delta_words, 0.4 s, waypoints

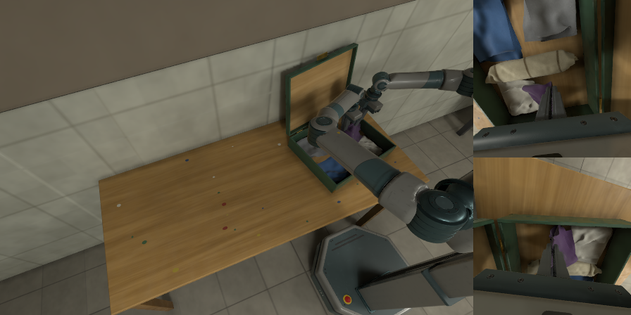R 608 1070 898, -14 98 -12, 45 -5 -89, 5. L 538 1069 862, 16 99 3, -45 4 89, 4. Base. Camera 1168, -3 84 54, 100 4 0

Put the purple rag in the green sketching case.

R left 17 down 31 away 28 tipaway 5 tipleft 2 close 2 L left 19 down 33 away 28 tipaway 4 tipleft 3 close 1 B500500500
